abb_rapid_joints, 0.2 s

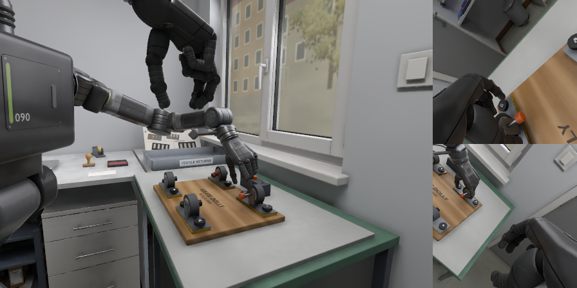R joints -23 133 42 121 112 -43 24, 416 -158 347, 0 0 -100, 82 58 0, 37, tips 15 21 124, 24 72 125, 6 73 125, -10 40 66, -22 39 59. L joints 62 43 -61 94 71 -59 -25, 550 159 111, 20 10 -97, -45 89 0, 44, tips 15 -7 125, 15 -88 126, 6 -44 74, -10 -40 66, -22 -39 60. Torso joints 274. Base. Camera 467 -503 335, 1 99 -15, 100 0 2
T_ROB_R: MoveAbsJ [-22.9,132.7,42.1,120.8,112.0,-42.8,24.0], vmax, fine, tool0;
T_ROB_R: g_MoveTo 36.8;
T_ROB_R: Set_thumb [14.8,20.9,124.4];
T_ROB_R: Set_index [23.5,72.4,125.5];
T_ROB_R: Set_middle [6.0,72.9,124.9];
T_ROB_R: Set_ring [-9.6,40.2,65.7];
T_ROB_R: Set_little [-21.6,39.3,59.0];
T_ROB_L: MoveAbsJ [62.4,43.2,-61.5,94.0,70.7,-58.6,-24.5], vmax, fine, tool0;
T_ROB_L: g_MoveTo 44.1;
T_ROB_L: Set_thumb [15.0,-6.7,124.7];
T_ROB_L: Set_index [15.0,-87.6,125.7];
T_ROB_L: Set_middle [6.3,-44.0,74.0];
T_ROB_L: Set_ring [-10.1,-40.1,66.1];
T_ROB_L: Set_little [-21.6,-38.8,59.7];
Set_torso [274.5];
Set_base [0.0,0.0,0.0];

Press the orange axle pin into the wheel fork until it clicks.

T_ROB_R: g_MoveTo 36.7;
T_ROB_R: Set_thumb [14.4,20.9,124.2];
T_ROB_R: Set_index [23.7,72.0,125.7];
T_ROB_R: Set_middle [6.1,72.2,125.0];
T_ROB_R: Set_little [-21.3,39.3,58.7];
T_ROB_L: MoveAbsJ [63.6,43.1,-60.9,97.7,63.2,-62.3,-8.0], vmax, fine, tool0;
T_ROB_L: g_MoveTo 66.1;
T_ROB_L: Set_thumb [15.0,10.3,123.7];
T_ROB_L: Set_index [15.0,-103.6,124.7];
T_ROB_L: Set_middle [6.3,-44.2,73.6];
T_ROB_L: Set_ring [-10.2,-39.9,66.0];
T_ROB_L: Set_little [-21.4,-38.9,59.9];
